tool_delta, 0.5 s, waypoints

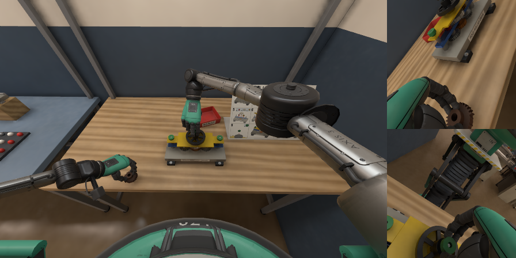R 10 433 374, 0 100 0, -10 0 -100, 20, tips 15 28 124, 24 64 125, 6 64 125, -10 40 63, -21 39 57. L -276 544 221, 0 100 0, -59 0 -81, 20, tips 15 -27 125, 24 -62 125, 7 -63 126, -10 -43 56, -22 -41 51. Base. Head 0 47. Camera 606, 0 75 66, 100 0 0

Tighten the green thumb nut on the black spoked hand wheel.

R501500502501500622485t502516495i499492498m500492497r500500495l500500497 L500500500500500500485t501486496i498505499m500508496r500500500l500500500 B500500500 E500499
